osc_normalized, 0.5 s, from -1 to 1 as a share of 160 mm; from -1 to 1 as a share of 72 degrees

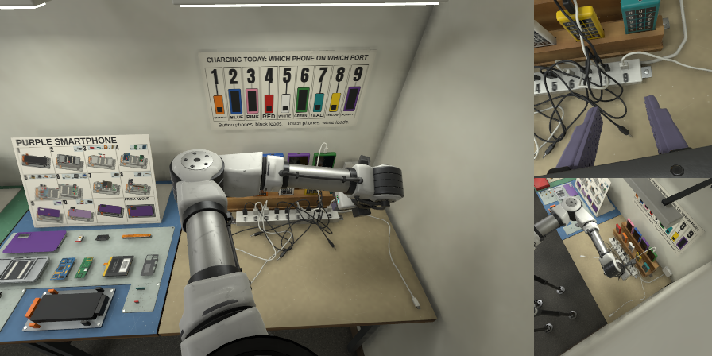R 708 -245 164, 49 4 -87, 10 -100 0, 46. Base. Head -3 44. Camera 252 -4 721, 72 -3 -69, -5 -100 0

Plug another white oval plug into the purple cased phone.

[-0.655, -0.381, -0.140, -0.072, 0.550, 0.051, 0.17, 0.000, 0.000, 0.000, 0.000, 0.000]
